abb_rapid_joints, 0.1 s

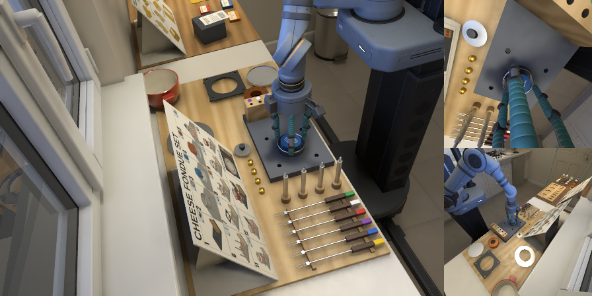R joints 29 -83 45 105 -9 35 65, 418 228 868, 0 0 -100, -34 -94 0, 74. Torso joints 792. Base. Camera 694 929 1662, -7 -68 -73, -96 24 -13
MoveAbsJ [28.8,-82.9,45.2,104.6,-9.2,35.1,65.3], vmax, fine, tool0;
g_MoveTo 73.9;
Set_torso [792.4];
Set_base [0.0,0.0,0.0];

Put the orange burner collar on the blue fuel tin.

MoveAbsJ [28.7,-82.8,44.4,104.7,-9.4,35.9,65.1], vmax, fine, tool0;
g_MoveTo 100.9;
